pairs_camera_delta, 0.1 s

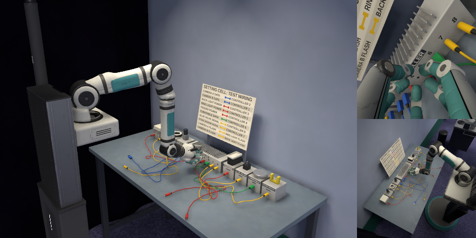R 113 203 1902, 67 19 72, -56 76 32, 25, tips 0 -20 146, 19 -6 146, 13 18 147, -12 16 146, -19 -6 146. Base. Camera 1748, 0 -94 -34

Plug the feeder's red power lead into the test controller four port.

position x=-9 y=-12 z=-16 rotation rx=-1.5 ry=-8.1 rz=-2.5 grip=-3 thumb thumb_x=+0 thumb_y=+1 thumb_z=+0 index index_x=-1 index_y=+1 index_z=+0 middle middle_x=-2 middle_y=-3 middle_z=-1 ring ring_x=+1 ring_y=-1 ring_z=+0 little little_x=+1 little_y=+0 little_z=+0 | base forward=+0 left=+0 turn_left=+0.0
